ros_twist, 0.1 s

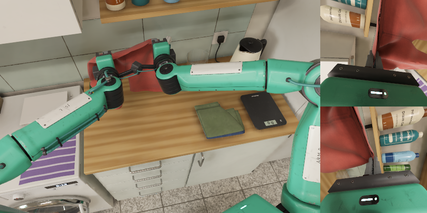R 725 -31 1356, 99 -4 -16, 16 -1 99, 3. L 725 145 1344, 98 -4 -21, -21 -1 -98, 4. Base. Camera 118 116 1871, 54 -14 -83, -28 -96 -2

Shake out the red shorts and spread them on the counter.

right_twist: {linear: {x: 0.004, y: -0.001, z: -0.003}, angular: {x: 0.00, y: 0.00, z: 0.00}}
right_gripper: {position: 0.000}
left_twist: {linear: {x: 0.002, y: 0.004, z: 0.003}, angular: {x: 0.03, y: 0.01, z: -0.03}}
left_gripper: {position: 0.000}
cmd_vel: {linear: {x: 0.000, y: 0.000}, angular: {z: 0.00}}
